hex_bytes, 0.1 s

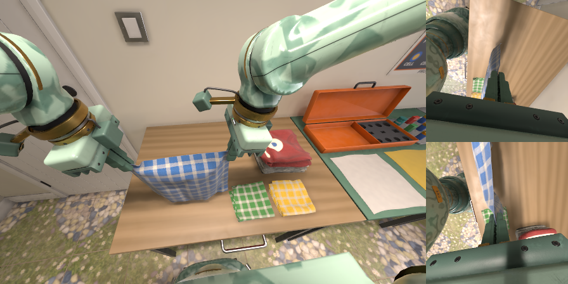R 43 271 205, -17 98 4, -16 -7 99, 2. L -191 266 173, 15 98 11, -13 -9 99, 2. Base. Head -8 48. Camera 1347, 0 74 67, 100 0 0

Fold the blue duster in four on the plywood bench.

800800800800800800FFF8107FC807800800800FFF800800800800800
